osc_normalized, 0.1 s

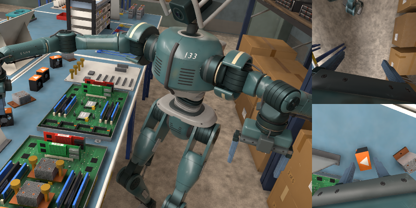R 541 -501 71, 0 0 -100, -51 -86 0, 54. L 351 408 219, 0 0 -100, -26 97 0, 110. Base. Camera 962 453 679, -74 -45 -50, -57 81 12

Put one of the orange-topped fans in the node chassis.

[0.002, 0.003, -0.032, 0.000, 0.000, 0.000, 0.02, 0.000, 0.000, 0.000, 0.000, 0.000, 0.000, -1.00, 0.000, 0.000, 0.000]
